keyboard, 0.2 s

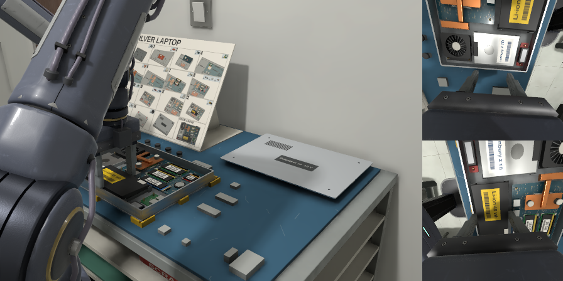R -212 385 732, -4 100 -4, 65 5 75, 72. L -314 369 873, 0 100 0, -66 0 -75, 64. Base. Camera 431, -1 39 92, 100 2 0

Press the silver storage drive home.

R> d1 z10
